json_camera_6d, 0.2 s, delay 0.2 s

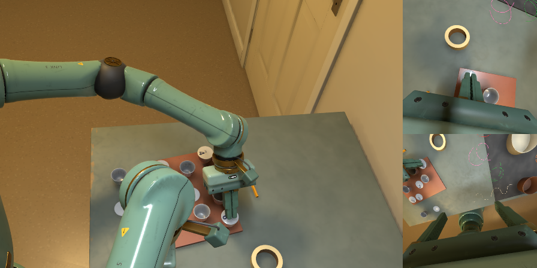R -70 205 686, -8 61 78, 8 79 -61, 110. L 69 183 996, 7 92 39, -96 17 -23, 2. Camera 951, 8 -61 -79
{"right": {"position": [-0.070, 0.205, 0.686], "rotation": [0.993, -0.019, 0.113, 0.084, 0.788, -0.609], "gripper": 0.110}, "left": {"position": [0.069, 0.183, 0.996], "rotation": [0.276, 0.359, -0.892, -0.958, 0.171, -0.228], "gripper": 0.002}}

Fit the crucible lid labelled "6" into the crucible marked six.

{"right": {"position": [-0.070, 0.205, 0.686], "rotation": [0.993, -0.019, 0.113, 0.084, 0.788, -0.609], "gripper": 0.110}, "left": {"position": [0.070, 0.176, 0.989], "rotation": [0.276, 0.359, -0.892, -0.958, 0.172, -0.228], "gripper": 0.000}}
